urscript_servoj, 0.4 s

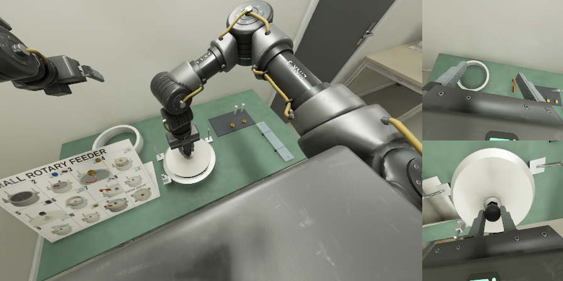R joints 100 6 -110 113 -69 2 15, 425 -54 964, 0 0 -100, 0 -100 0, 33. L joints 137 24 -124 120 -57 -17 -1, 603 179 1233, 74 -4 -67, -5 -100 0, 110. Torso joints 792. Base. Camera 115 -28 1475, 51 -22 -83, -40 -92 0
servoj([1.7475, 0.1098, -1.9228, 1.9660, -1.1966, 0.0398, 0.2636]) # right
rq_move(179) # right
servoj([2.3963, 0.4168, -2.1655, 2.0878, -0.9987, -0.2923, -0.0231]) # left
rq_move(0) # left
set_torso([0.792])
set_base([0.000, 0.000, 0.0000])

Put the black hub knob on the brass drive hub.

servoj([1.7189, 0.1050, -1.9395, 1.9487, -1.1882, 0.0121, 0.2497]) # right
rq_move(202) # right
servoj([2.3967, 0.4172, -2.1655, 2.0886, -0.9988, -0.2925, -0.0227]) # left
set_base([0.000, 0.000, -0.0001])
